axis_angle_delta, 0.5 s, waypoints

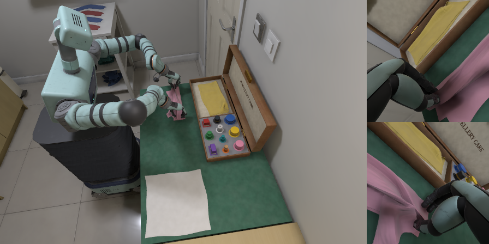R 541 -105 22, 0 0 -100, 99 -14 0, 24, tips 13 21 104, 18 58 105, 3 58 105. L 551 95 41, 0 0 -100, -100 1 0, 0, tips 12 -27 104, 17 -37 104, 4 -39 105. Base. Camera 536 -803 883, 2 60 -80, 99 -13 -7

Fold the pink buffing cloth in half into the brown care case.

right position: -0.2 0.0 -0.4; gripper: 1.7; thumb: 0.0 0.4 0.0; index: 0.0 -0.4 0.0; middle: 0.0 -0.5 0.0
left position: 0.0 0.0 0.1; rotation: 0.16 0.09 -0.98 0.5; thumb: 0.2 -1.4 -0.4; index: -0.1 0.7 -0.3; middle: 0.0 0.4 -0.2
base: 0.0 0.0 0.0
